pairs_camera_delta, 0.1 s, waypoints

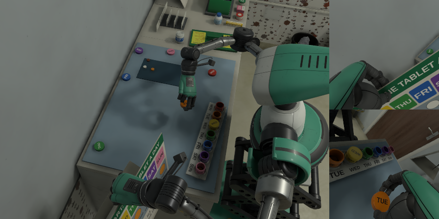R 94 -29 1366, -22 62 76, 15 79 -60, 37, tips 15 21 124, 24 73 125, 7 73 125, -10 43 56, -22 42 51. L -100 231 837, -15 55 82, 89 44 -14, 0, tips 15 -39 124, 24 -53 125, 5 -53 125, -10 -43 56, -22 -42 51. Base. Camera 1172, 2 -61 -79

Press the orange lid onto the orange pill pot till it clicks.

R: position x=+57 y=+7 z=-7 rotation rx=-0.5 ry=-9.2 rz=-9.9 grip=-14 thumb thumb_x=+0 thumb_y=+12 thumb_z=-3 index index_x=-1 index_y=-7 index_z=-1 middle middle_x=+0 middle_y=-6 middle_z=-2 ring ring_x=+0 ring_y=-1 ring_z=+0 little little_x=+0 little_y=+0 little_z=+0 | L: position x=+0 y=-1 z=-1 rotation rx=-0.2 ry=-0.3 rz=+0.1 grip=+1 thumb thumb_x=+1 thumb_y=-11 thumb_z=-3 index index_x=-2 index_y=+6 index_z=-3 middle middle_x=+0 middle_y=+7 middle_z=-4 ring ring_x=+0 ring_y=+0 ring_z=+0 little little_x=+0 little_y=+0 little_z=+0 | base forward=+0 left=-1 turn_left=+0.0
